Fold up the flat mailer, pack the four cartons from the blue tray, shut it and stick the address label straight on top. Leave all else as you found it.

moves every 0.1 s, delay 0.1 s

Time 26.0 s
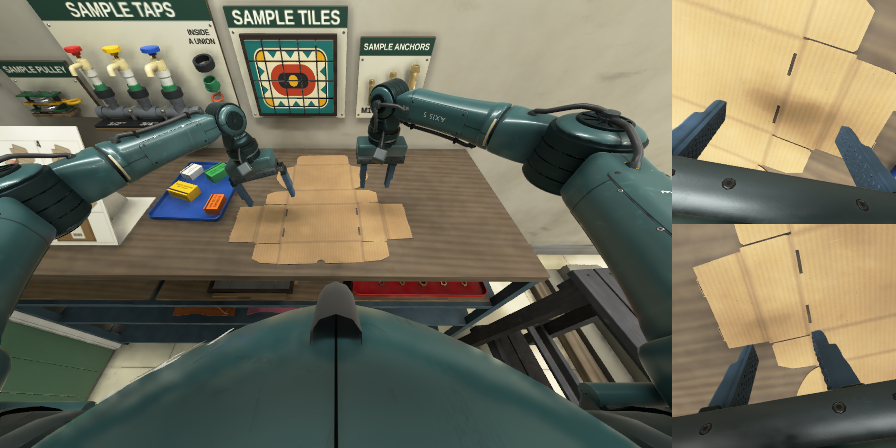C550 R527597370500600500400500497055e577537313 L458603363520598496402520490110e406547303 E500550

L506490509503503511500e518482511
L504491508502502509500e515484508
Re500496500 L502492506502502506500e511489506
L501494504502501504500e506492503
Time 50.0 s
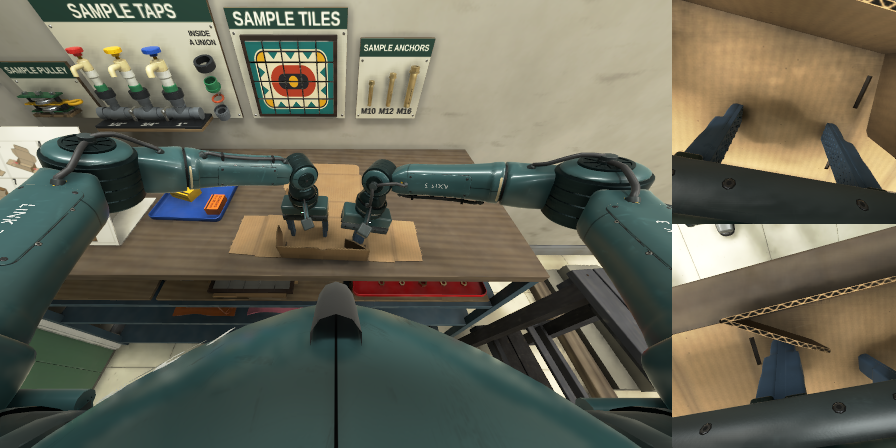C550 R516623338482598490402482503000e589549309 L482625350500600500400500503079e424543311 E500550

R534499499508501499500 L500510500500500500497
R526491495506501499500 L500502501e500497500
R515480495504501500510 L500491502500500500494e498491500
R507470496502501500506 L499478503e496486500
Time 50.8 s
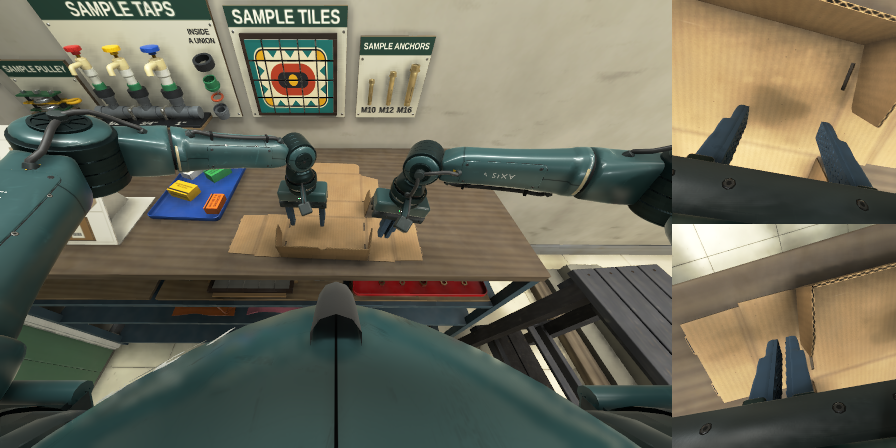C550 R530607338485599504401485503011e604538301 L482613351500600500400500503068e423536311 E500550

R483496517497500487530 L490474519501500500493
R485511512498500491500 L486482525502500500500
R488523505499500497528 L484489529502500500494
R491529500 L483494531502500500500
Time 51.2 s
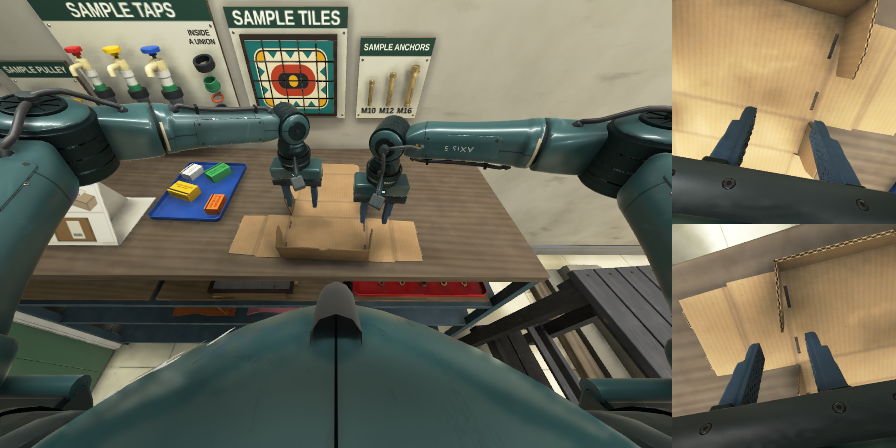C550 R524604344500600500400500503047e590535309 L478602359501600502400501503054e422532311 E500550

R491529500500500500526 L483497531503500500495
R491527500 L484499530503500500500
R491525501501500500522 L486499527502500500497
R491522500 L488499522502500500500
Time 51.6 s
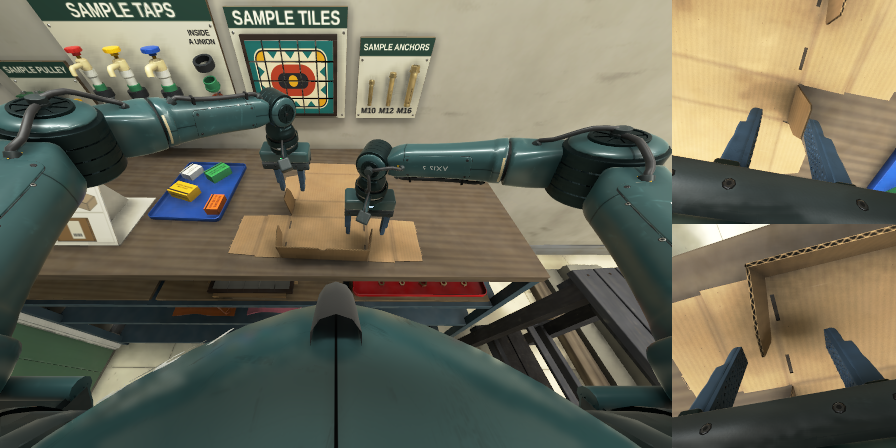C550 R520616344500600499400500503081e585541311 L471600372501600505400501503043e424533311 E500550

R491519500500500501510 L490499517e507500502
R494515500 L495499509e505497501
R497513500 L499500503
R499510500
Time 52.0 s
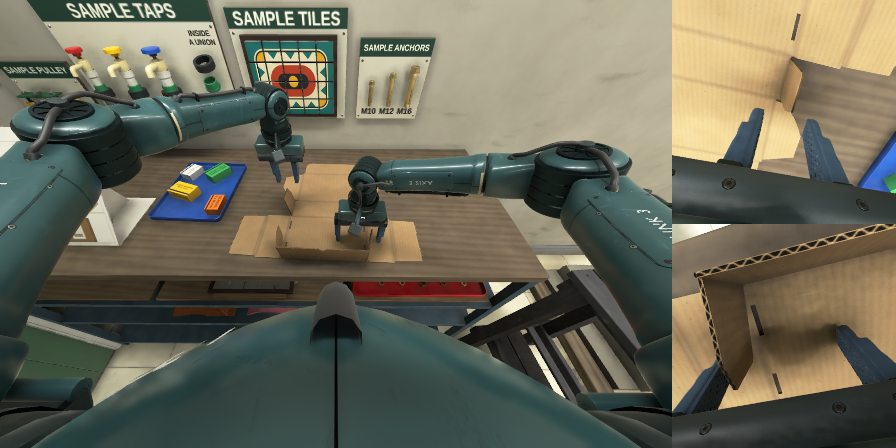C550 R517624344500600500400500503100e581546312 L467600379501600507400501503040e427534312 E500550

R499509500 L500500500
R500510500
hold
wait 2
L500513503500500500494
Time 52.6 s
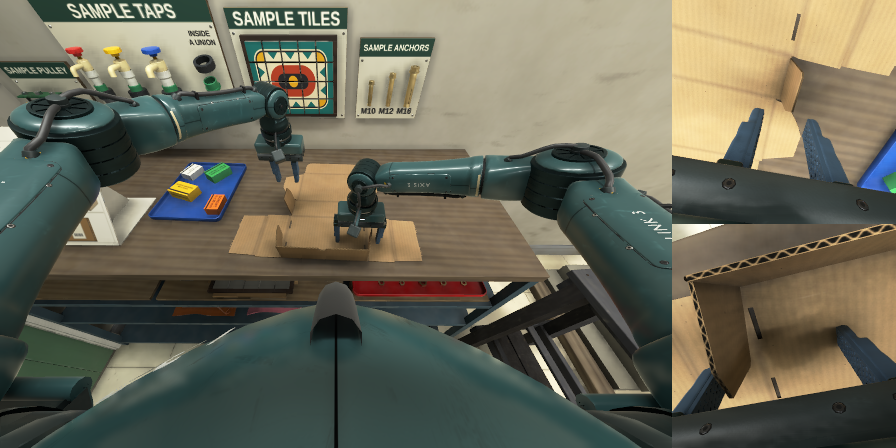C550 R516625344500600500400500503100e580547312 L467599379501600507400501503040e427533313 E500550

L501525504
L501532504500500500492
L501530504500500500492
L501526503
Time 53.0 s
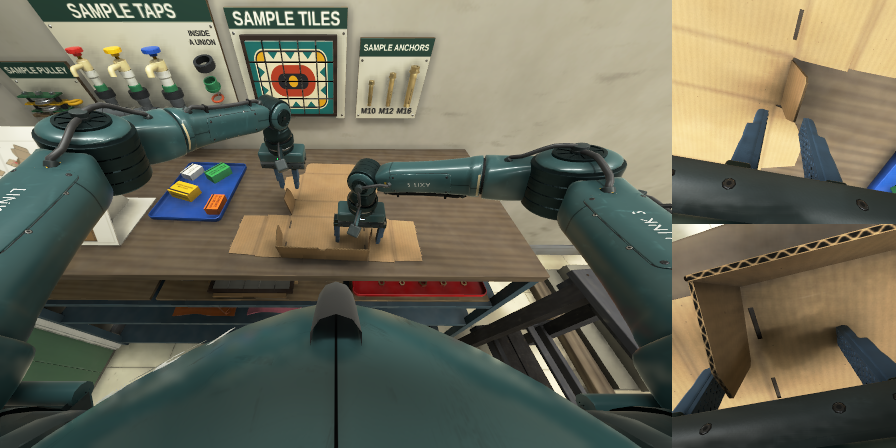C550 R516625344500600500400500503100e580547312 L467607380501600507400501503032e429538313 E500550

L501520503
L501511502
hold
L500501501
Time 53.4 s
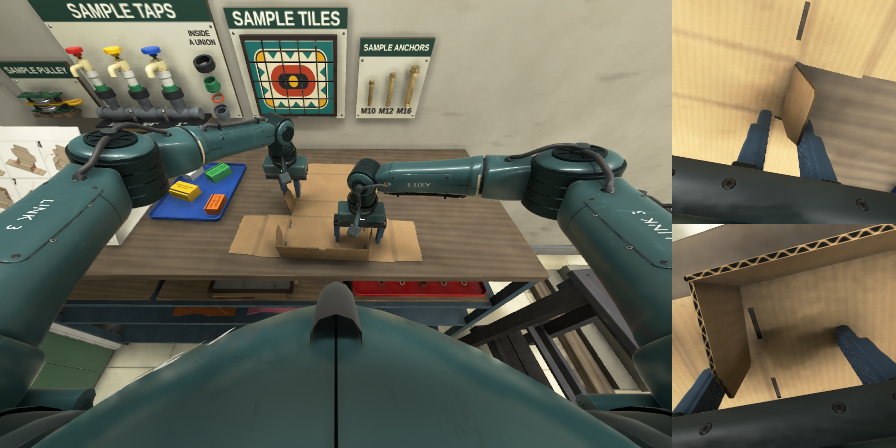C550 R516625344500600500400500503100e580547312 L467615381501600507400500503026e432543313 E500550

L500501501500500500492
hold
L500501501500500500492
L499501501
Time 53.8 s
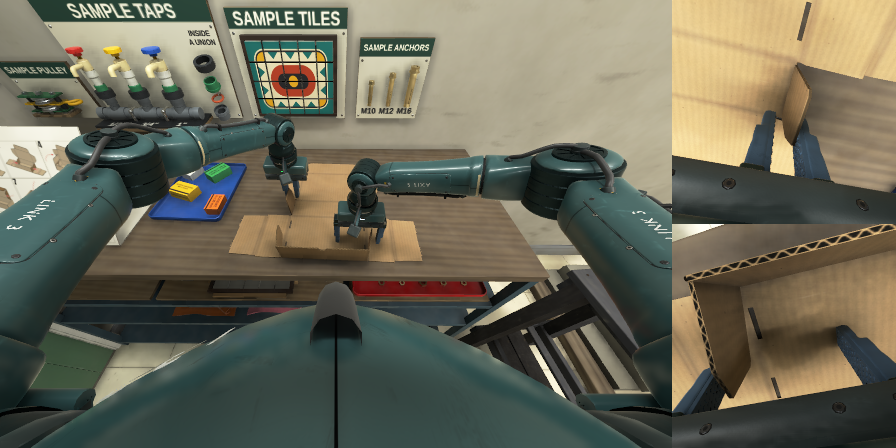C550 R516625344500600500400500503100e580547312 L468615381501600507400500503018e432543313 E500550

L499501501499500500495
hold
L501501501500500500497
hold
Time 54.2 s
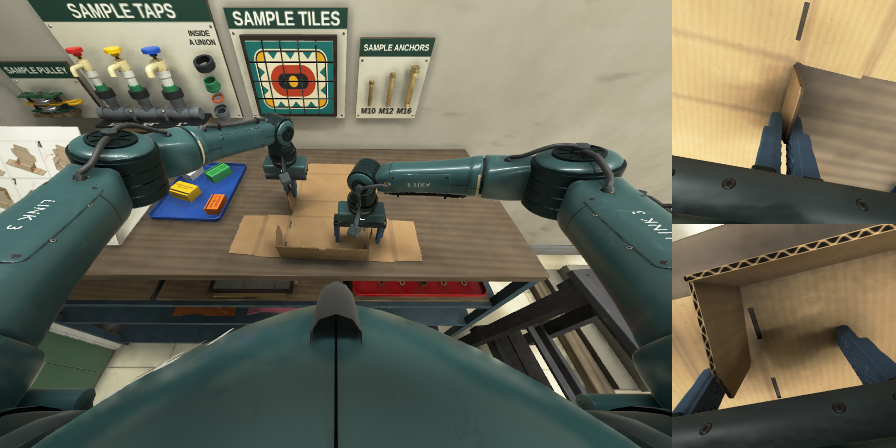C550 R516625344500600500400500503100e580547312 L467615381501600507400500503007e432543313 E500550

L500501501
L500499498502500500500
L499496494505500500497
L499494487507500499500e471484494
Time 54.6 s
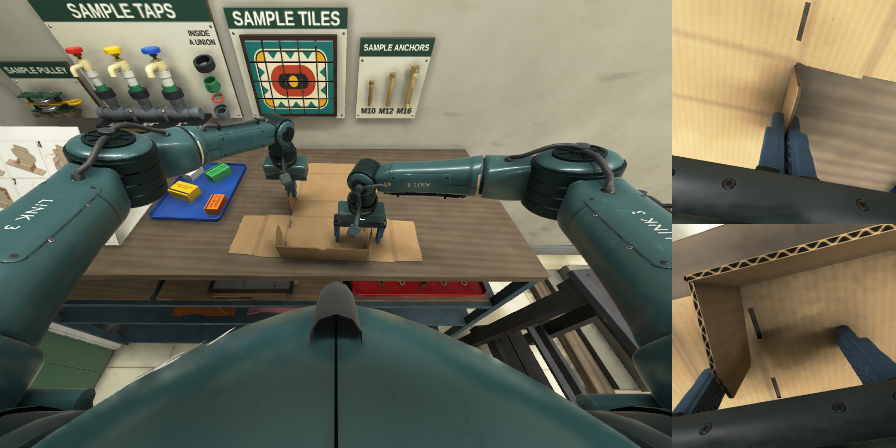C550 R516625344500600500400500503100e580547312 L467615380500600509400500503003e430542313 E500550

R500510500500500500500 L500492481508501499500e468483492
L501493476509501499500e469485491
L502497473508501499500
L503502471508502498500
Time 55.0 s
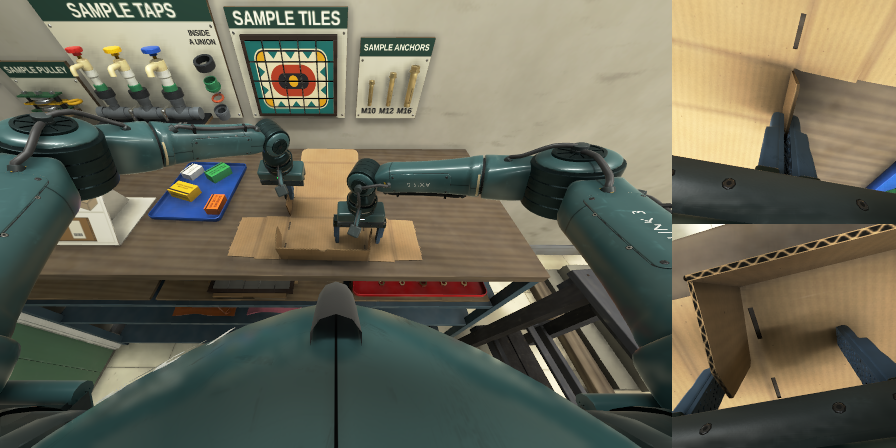C550 R516625344500600500400500501100e581547312 L466612374500597523400499501003e418536310 E500550

L504507471508502499500
L504513472507503499500
L504518475506503499500
L504521478505503498500
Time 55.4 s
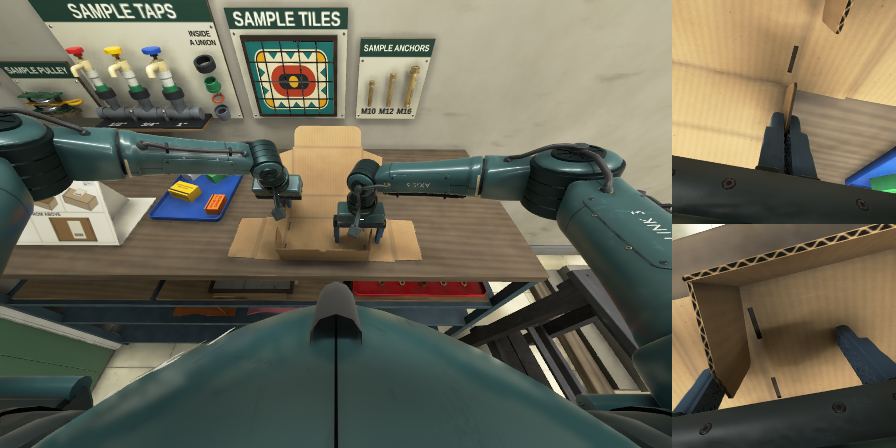C550 R516625344500600500400500501100e580547312 L466611366499592539400499501003e409534306 E500550

L504524481504503498500
L504523486503503499500e497510498
L505521491502503499500e501509500
L505518495
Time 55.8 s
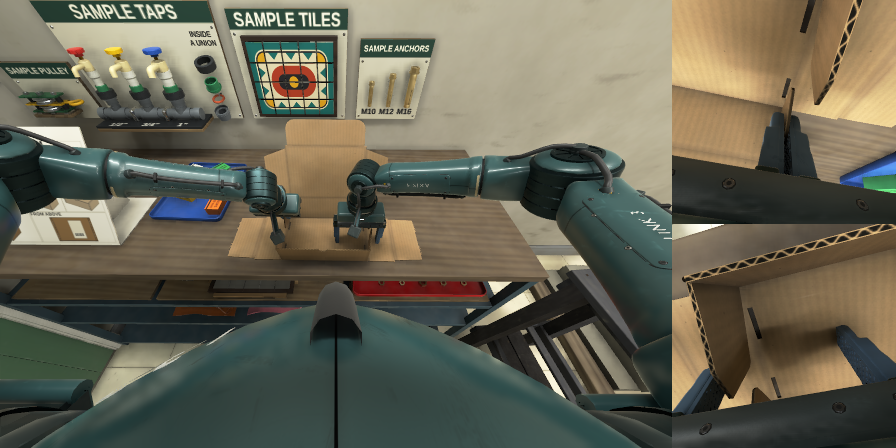C550 R516625345500600501400500501100e580547313 L466616359500587549400499500003e405537304 E500550

L505514498499503499500
L504511499499503499500
hold
hold
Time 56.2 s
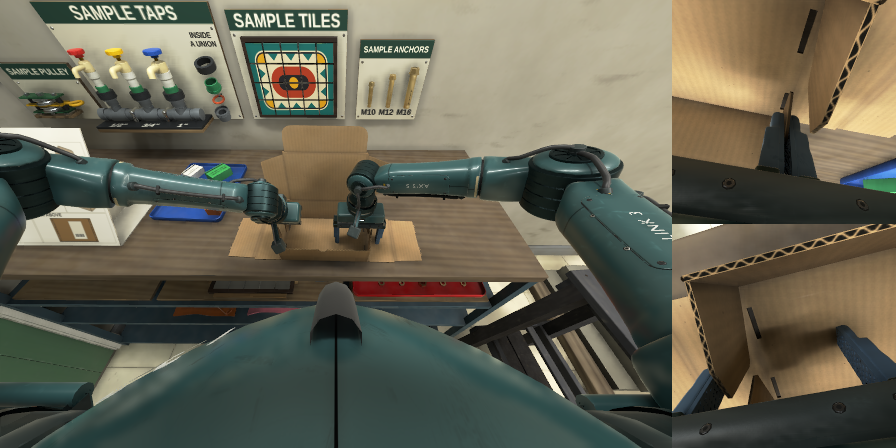C550 R516626345500600501400500502100e580547312 L466619357500586552400499501003e404539303 E500550

hold
R502503502504501500488
R504497504510501500473
R506493506515501500500
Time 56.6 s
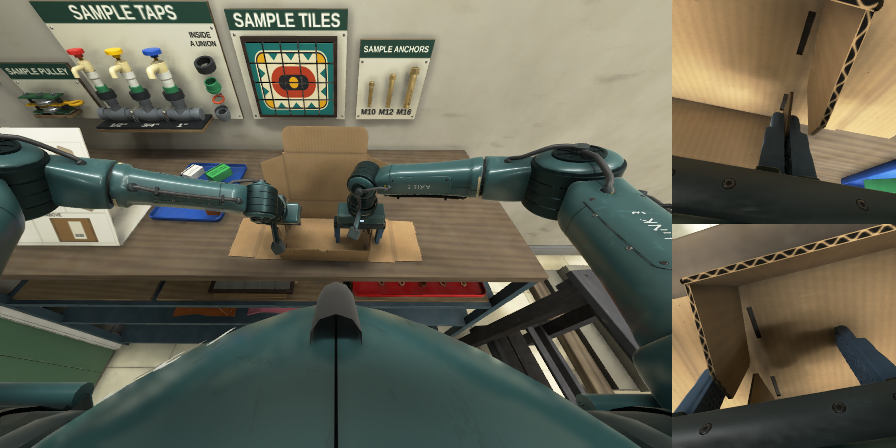C550 R517625345500600505400500502092e581547312 L466619357501586552400500502003e404539303 E500550

R506490506518500499469
R506491506519499499500
R506491507520499500471
R506492507520500500500
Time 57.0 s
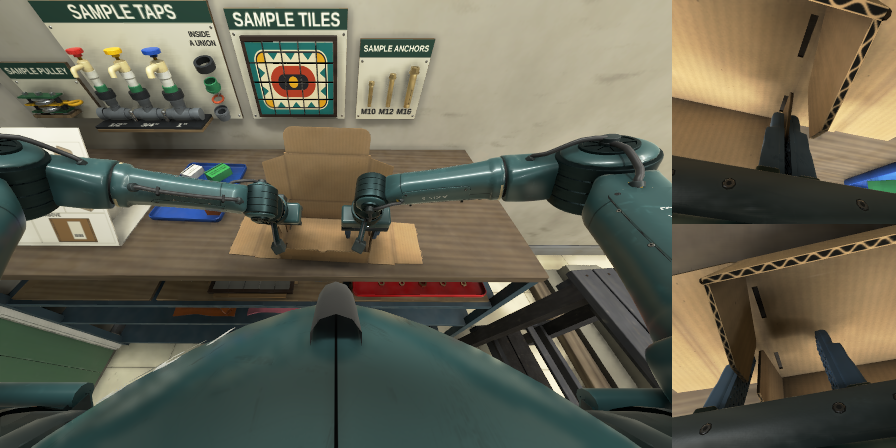C550 R519622347500595530400500501056e586543311 L467619357501586552400500503002e404539303 E500550

R506492506519500499474
R506492506517500499500
R505492505516500500480
R503494504513500500500
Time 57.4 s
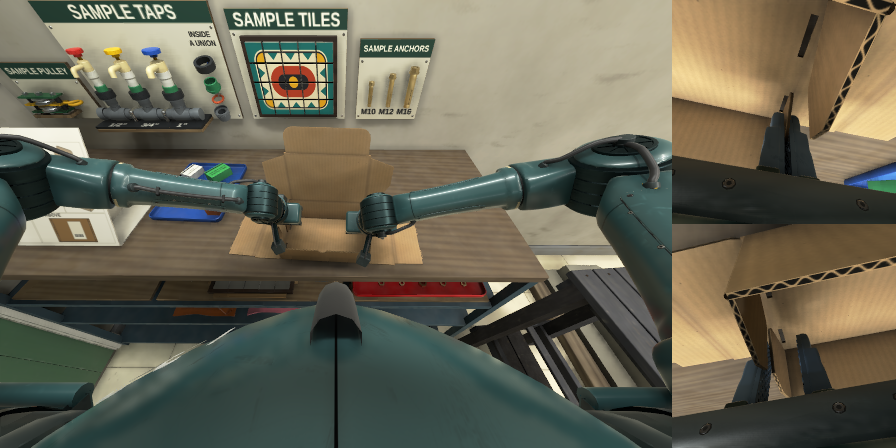C550 R522618349500584554400500501022e590542309 L467619357501586552400500503002e404539303 E500550

R500496503510499499500
R499498502
R499500501502500500500
hold
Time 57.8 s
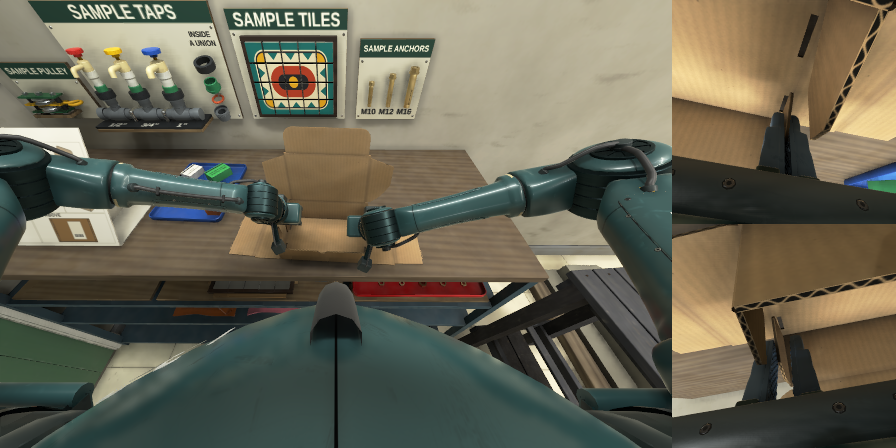C550 R522616350500577564400500500014e590543309 L467619357501586552400500503002e404539303 E500550

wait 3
R500501501
hold
hold
R500501501
hold
hold
R500501500500500500495
hold
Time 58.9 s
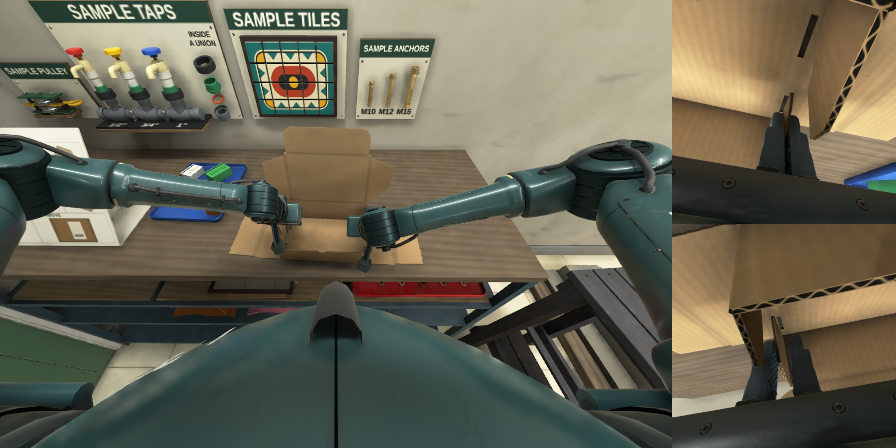C550 R522616350500576564400500500014e590544309 L467619357501586552400500503002e404539303 E500550

R500501501500500500497
hold
R500501501500500500497
hold
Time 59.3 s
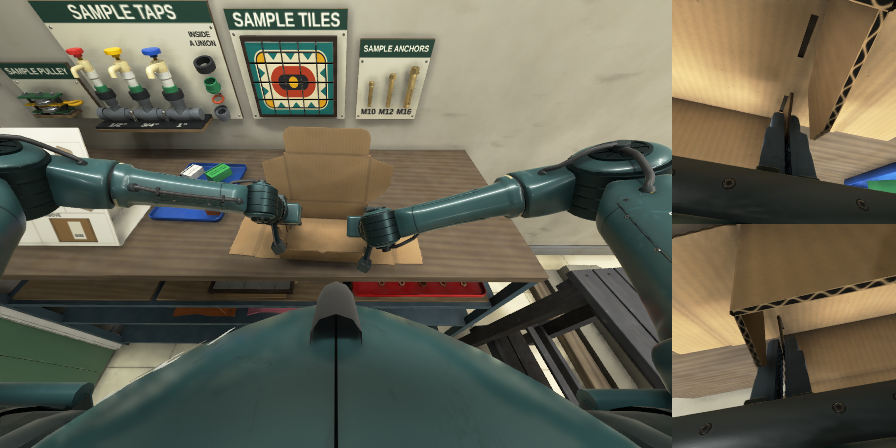C550 R522616350500576565400500501005e590544309 L467619357501586552400500503002e404539303 E500550

hold
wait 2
R497500500500498500504
hold
hold
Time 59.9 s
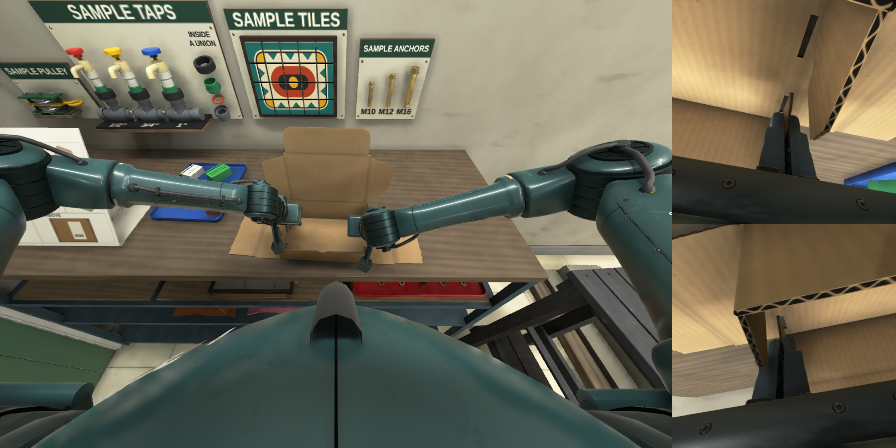C550 R522616350501576565400500502003e590544309 L467619357501586552400500503002e404539303 E500550

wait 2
L500504500498500500510
L500500500498500500515
L500491497
L499480491499501500505
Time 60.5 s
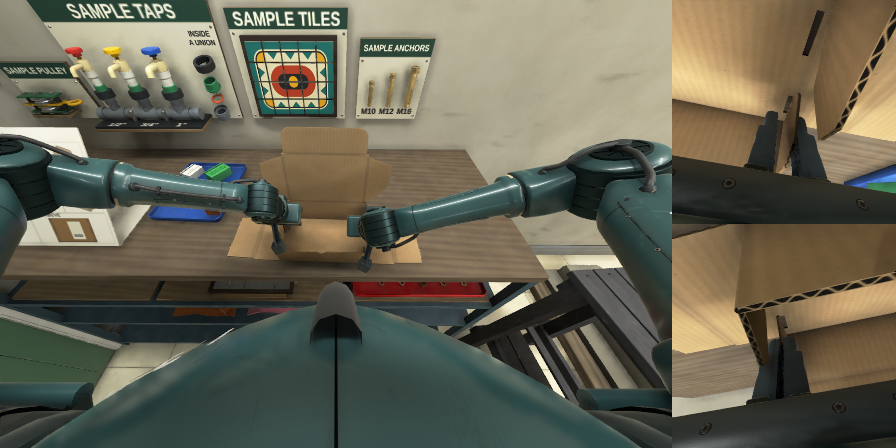C550 R522616350500576565400500500002e590543308 L467619357501586551400500503017e405539302 E500550

R500501500 L498470483
L494464481498500498491e482479487
Re499498501 L481469486493500492500e469480475
L467478495488500485492e459488463
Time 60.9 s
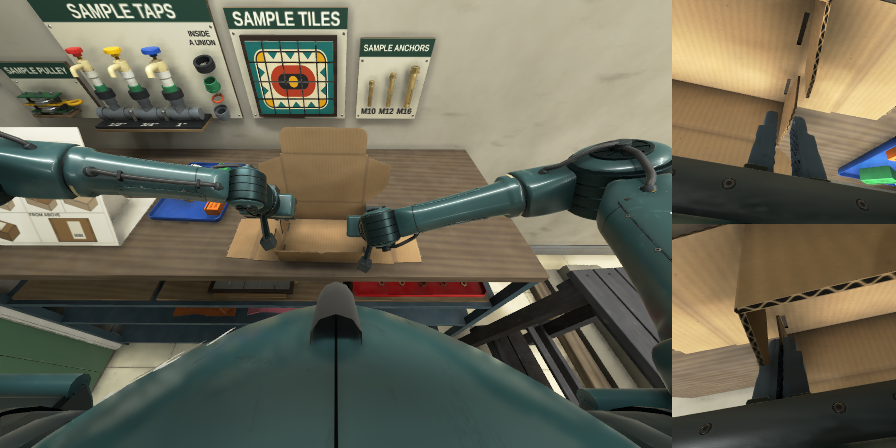C550 R522616350500576565400500500002e590543309 L465606350504587548400503503011e399532299 E500550

L456489503486499480500e458499457
L452498508486498478495e465509460
L451508512489495478500e474515466
L451515514492491479500e481515474
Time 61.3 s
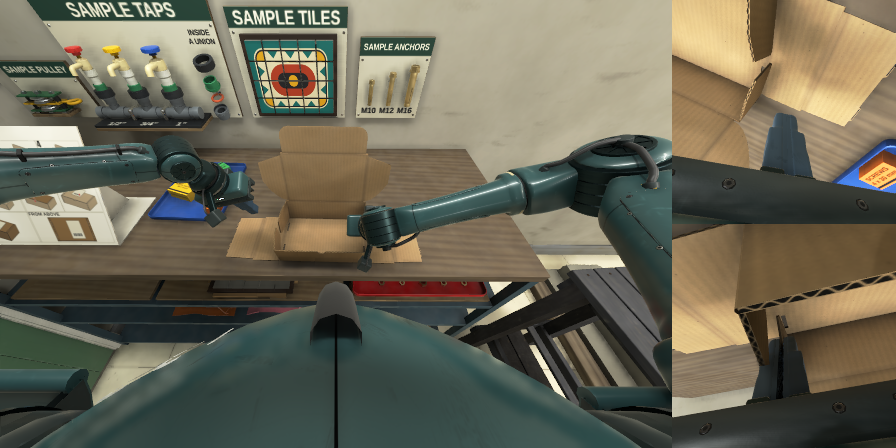C550 R522616350500576564400500500002e590543309 L447602351530590532405532498000e383531283 E500550

L453522513494488482500
L457522513496487485500
L465520511498489488500
L474516509498492491500
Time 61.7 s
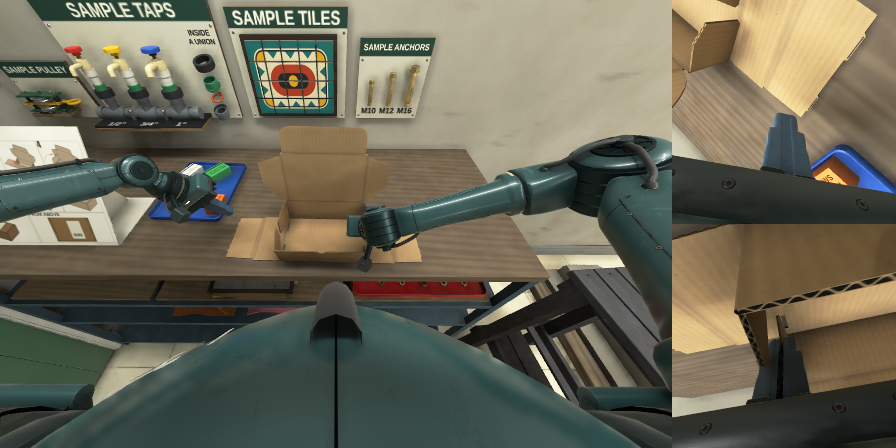C550 R522616350500576565400500500002e590542309 L427610357547582532418554480000e377538274 E500550

L486509505499495495500
L496503502500498498500
hold
hold
